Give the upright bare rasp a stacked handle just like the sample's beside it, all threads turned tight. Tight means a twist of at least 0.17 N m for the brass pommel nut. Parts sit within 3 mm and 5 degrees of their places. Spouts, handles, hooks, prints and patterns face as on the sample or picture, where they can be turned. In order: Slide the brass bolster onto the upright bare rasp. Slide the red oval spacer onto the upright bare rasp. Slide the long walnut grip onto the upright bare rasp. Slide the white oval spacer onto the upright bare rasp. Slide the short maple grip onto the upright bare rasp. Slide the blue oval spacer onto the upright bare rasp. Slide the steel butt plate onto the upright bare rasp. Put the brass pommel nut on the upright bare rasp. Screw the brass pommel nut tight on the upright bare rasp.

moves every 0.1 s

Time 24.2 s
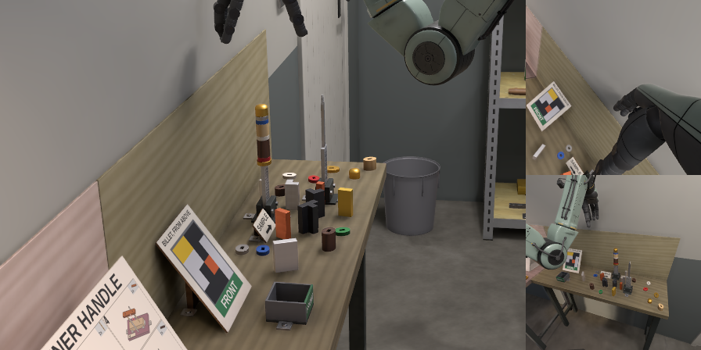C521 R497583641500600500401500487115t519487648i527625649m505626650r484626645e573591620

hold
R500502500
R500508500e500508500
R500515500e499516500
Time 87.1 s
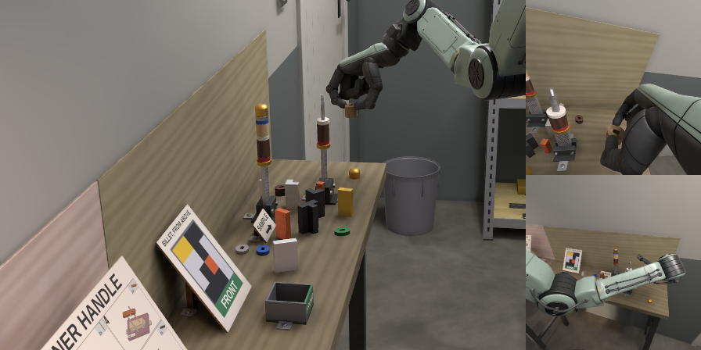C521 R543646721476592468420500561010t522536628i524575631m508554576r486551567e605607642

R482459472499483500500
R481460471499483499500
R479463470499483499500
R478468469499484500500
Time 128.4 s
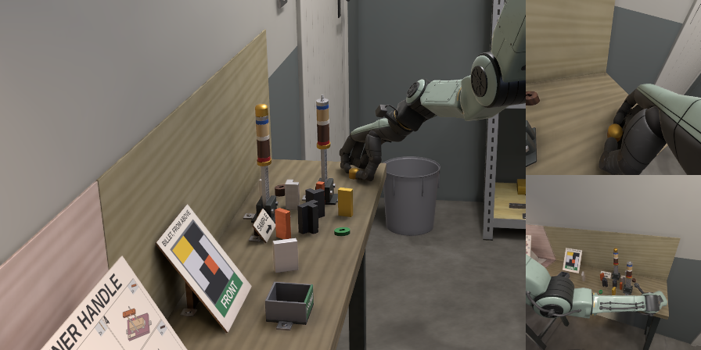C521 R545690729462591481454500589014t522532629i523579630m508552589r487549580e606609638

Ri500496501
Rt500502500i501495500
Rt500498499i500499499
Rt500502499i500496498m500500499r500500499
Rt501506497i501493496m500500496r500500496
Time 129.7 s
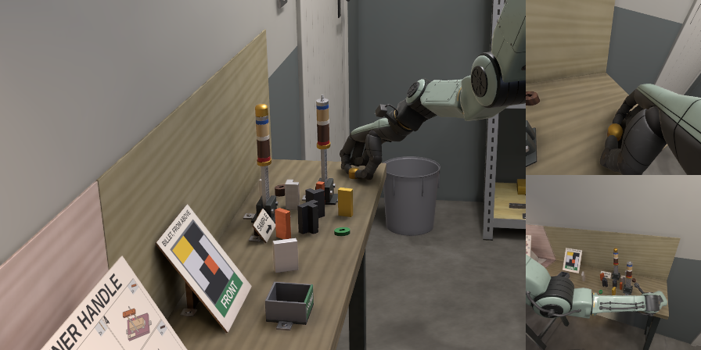C521 R545690729462591481454500589009t523535629i524575631m508552579r487550571e606609638

R499485498500499500500
R497473495500495500500
R496463492500491500500t501509496m500501499r500501499
R494456487500488501500
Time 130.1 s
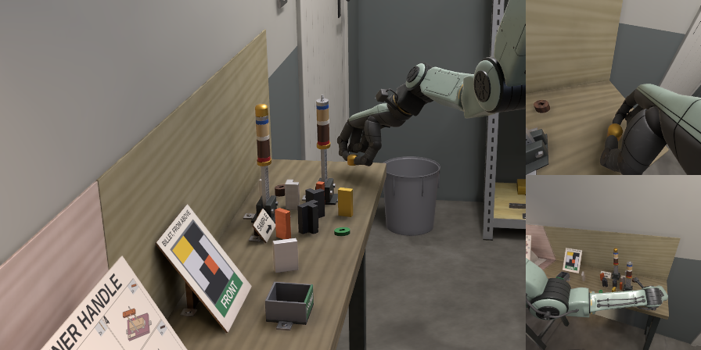C521 R544679727464591479448500586010t523535629i524575631m508553576r487551568e606611635

R491451485500486501500
R490450483499484501500
R490451482499483501500
R489451482499483500500
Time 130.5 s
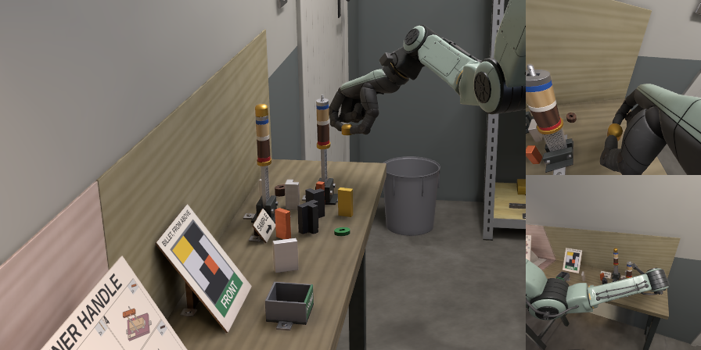C521 R541660721468591472433499574010t523535629i524575631m508554576r486551568e606611635

R488451481499483500500
R487451479499483501500
R486454477498482501500
R483459474498482500500
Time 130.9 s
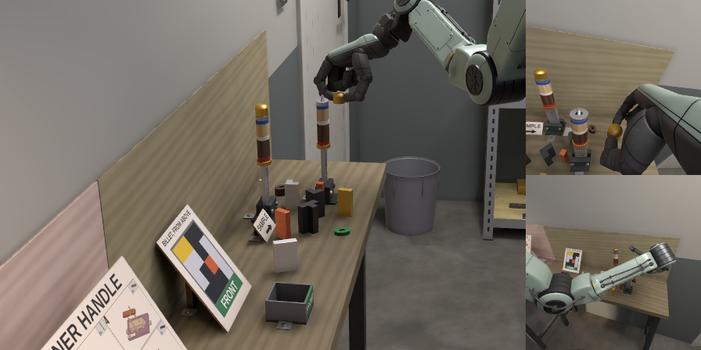C521 R535636710477591465415498552010t523535629i524575631m508554576r486551568e603608640

R481465472499484500500
R481476472499487500500
R483488475499489500500
R489499484499493500500
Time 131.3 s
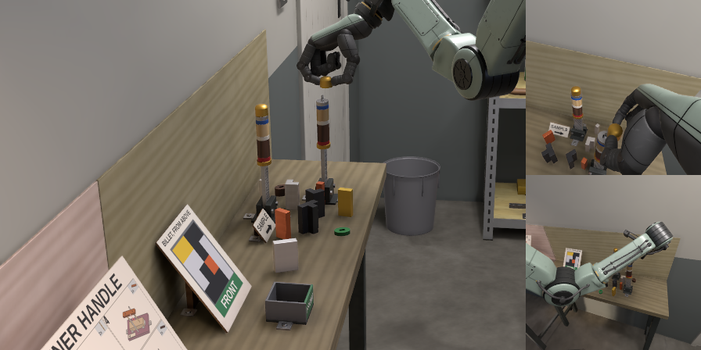C521 R527626698485591460406499534010t523535629i524575631m508554576r486551568e597606641

R494506492499496500500
R498506497
hold
hold
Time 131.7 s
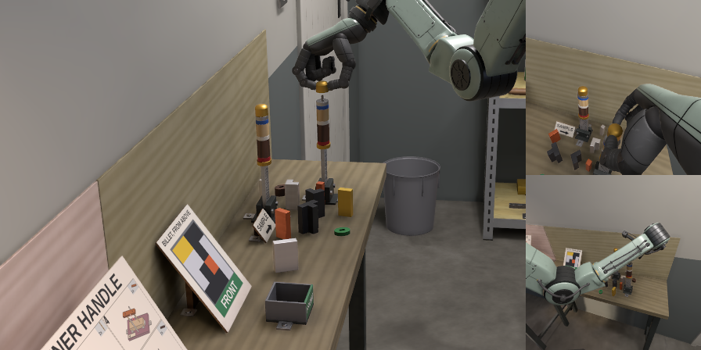C521 R526628696487590459405500530010t523535629i524575631m508554576r486551568e597606641

hold
R500501499
R500502499500500501500
R500503499
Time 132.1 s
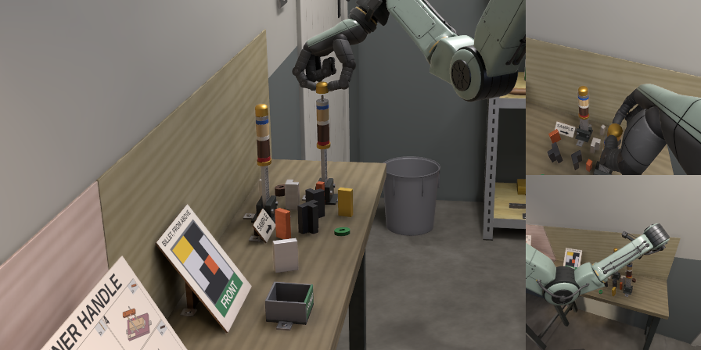C521 R526628696486590459405499530010t523535629i524575631m508554576r486551568e597606640

R500503500
R500503500
R500504500
R500504500
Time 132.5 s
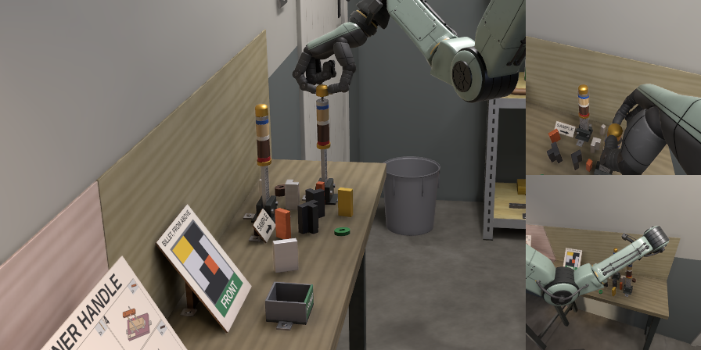C521 R526630696486590459405499530010t523535629i524575631m508554576r486551568e597607640

R500504500
R500503500
R500502500
R500502499
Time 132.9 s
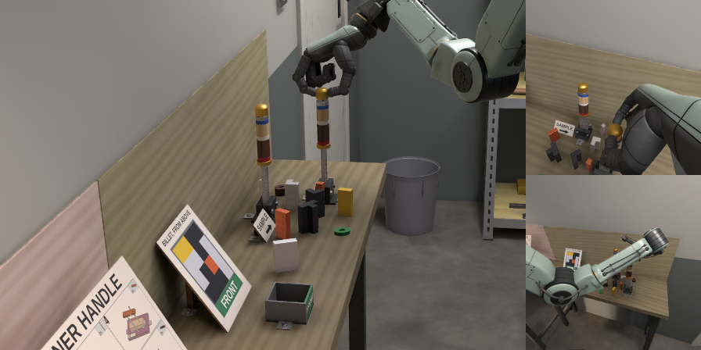C521 R526631696486590459405499530010t523535629i524575631m508554576r486551568e597607640

hold
R500500499500502500500
R500500499500505500500
R500500499500508500500
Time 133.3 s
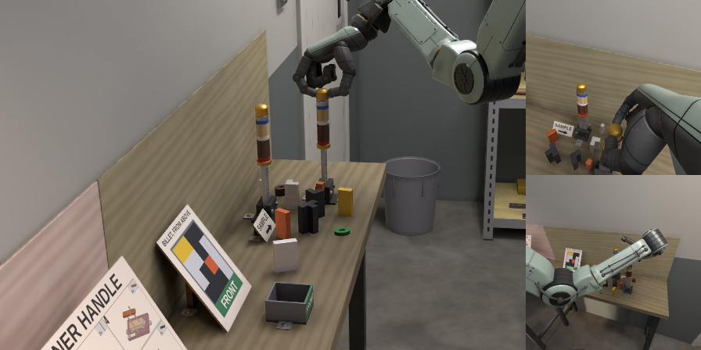C521 R526632696484590460406498534010t523535629i524575631m508554576r486551568e598608638

R500500499500512500500
R500500499500514500500
R500500499500514500500
R500500499500514500500
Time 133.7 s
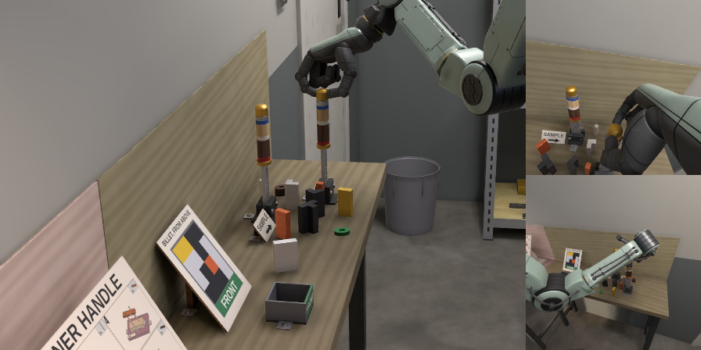C521 R525632696477590463413498549010t523535629i524575631m508554576r486551568e600611632

R500500499500514500500
R500500499500514500500
R500500499500514500500
R500500499500513500500
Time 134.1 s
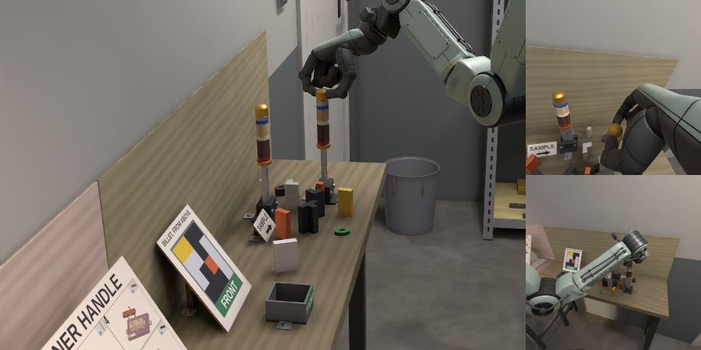C521 R525632696469590469428499569010t523535628i524575631m508554576r486551568e603615625

R500500499500511500500
R500500499500507499500
hold
hold
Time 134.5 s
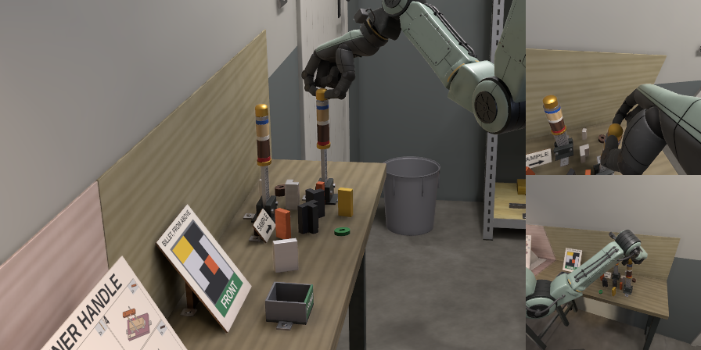C521 R525632697466590473436499577010t522535628i524575631m508554576r486551568e603616621

R500501500t501506498i501491496
Rt500502499i500497499
R500500500500499500500t500499500i500501500
R500500500500498499500
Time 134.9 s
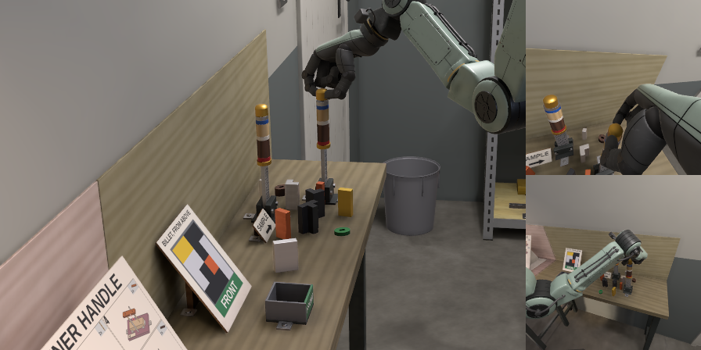C521 R525632697466590473435499576011t523535629i523576631m508554576r486551568e603616621

R500500499500495498500t500499500
R500499499499492498500t500499500i500501500
R501499499499490497500t500496501i500503500
R502498498499489497500t500493501i499508499m500499504r500499503
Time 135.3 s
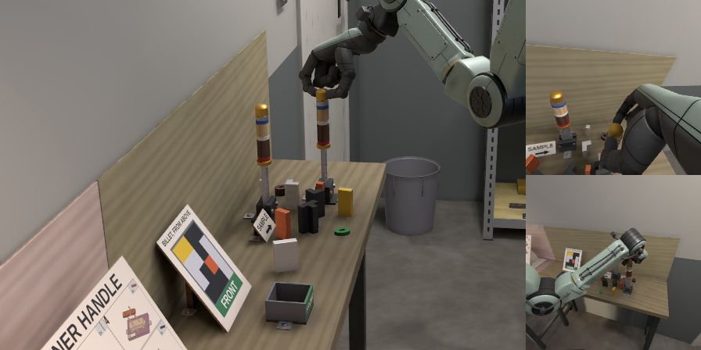C521 R526632696471591469428501570013t523533629i524578631m508554576r486551568e602614626

R503498498500489497500t499491500i498512498m500500507r500498507
R503498499500489497500t498490503i498511500m500500507r500497508
R503497499499490497500t497490509i498509507m500500507r500499506
R502495500500490497500t497491514i498508513m500499506r500500505
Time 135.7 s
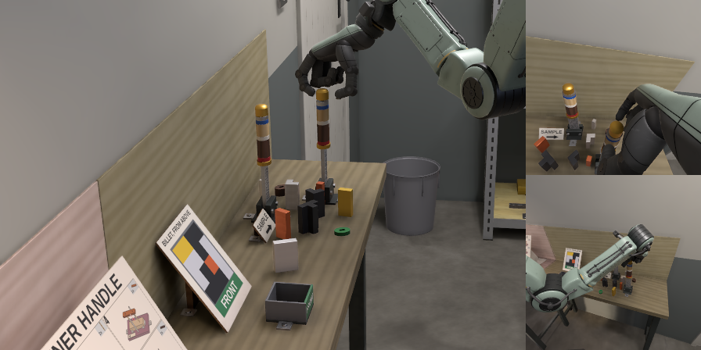C521 R527631695481592464418505557031t521522632i522591631m508553583r487549575e600611631

R503494500500490497500t499493512i499506512m499499505r500500503
R503493500500490497500t499498505
R505493500500492497500t498501500m500500501r500500501
R506494501500494498500i499500500
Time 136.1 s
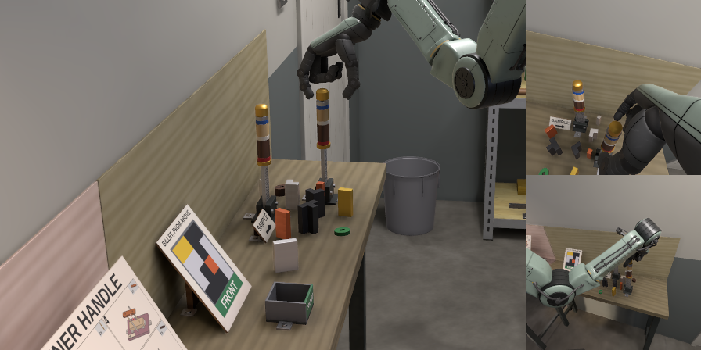C521 R529628695492592462410509543041t518515644i520599645m508552589r487549579e597608637

R509496503t501499500
R512496505
R514498505
R516499504
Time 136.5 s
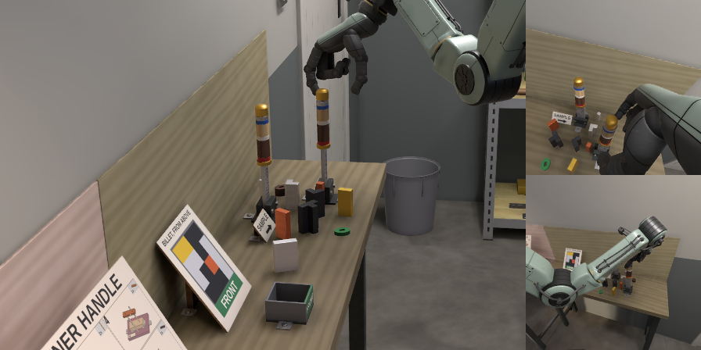C521 R534627697493592462409510540044t519514644i519603645m508552589r487549580e598608638

R516500498i501495501
R515500491i501494501
R509500484i502493500
R501501480i502493500
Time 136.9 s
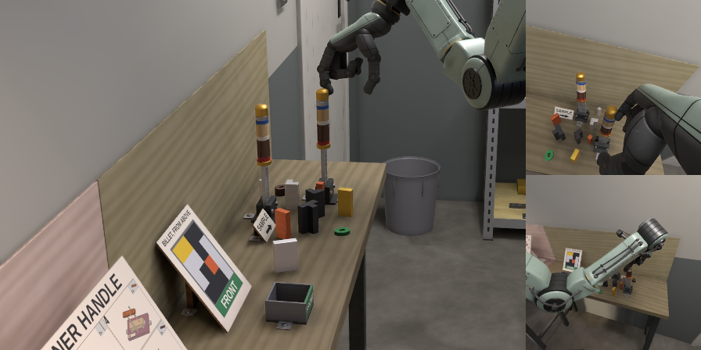C521 R540627696493592462409510541043t519514644i518600645m508552589r487549580e602610636

R492501481
R486501485i501502500
R482502493i501506500
R482503501i500508500
